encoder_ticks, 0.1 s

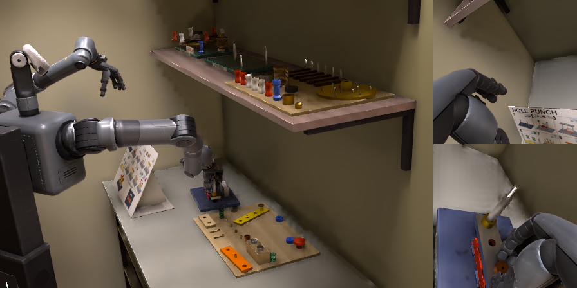R joints 68 67 -105 88 38 -21 78, 657 -300 885, 1 3 -100, 100 7 1, 16, tips 16 30 124, 25 63 125, 6 63 125, -13 42 57. L joints 82 58 -44 116 71 -102 69, 556 88 1315, 0 0 -100, -100 0 0, 96, tips 17 13 122, 29 -106 123, 6 -107 125, -18 -107 121. Torso joints 740. Base. Camera -1045 -1360 1779, 81 49 -33, 49 -87 -7
2820,2807,854,3050,2477,1804,2931,16,16,30,124,25,63,125,6,63,125,-13,42,57,2979,2706,1546,3373,2853,891,2834,96,17,13,122,29,-106,123,6,-107,125,-18,-107,121,740,0,0,2048

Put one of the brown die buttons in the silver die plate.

2831,2815,850,3061,2488,1800,2924,20,16,29,124,25,66,125,6,66,125,-13,41,57,2979,2706,1546,3374,2853,891,2834,96,17,13,122,29,-106,123,6,-107,125,-18,-107,121,740,0,0,2048
